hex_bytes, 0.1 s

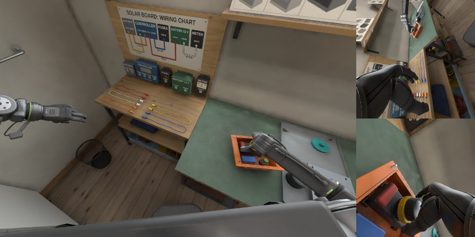R 411 619 309, 41 91 -7, 18 0 98, 47, tips 12 -1 104, 12 79 105, 5 37 60, -8 34 53, -18 34 48. L -438 443 332, -7 91 42, -98 0 -17, 56, tips 13 -5 105, 20 -74 106, 5 -74 106, -8 -34 55, -18 -33 50. Base. Head -5 52. Camera 1535, 0 79 61, 100 0 0

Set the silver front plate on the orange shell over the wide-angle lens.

77D7A57767F782586450F8007BE7F380084D7F38008008008007FA80F8008008008008008008008008004CE800800800800800800800800800800800800800800800800800800800800
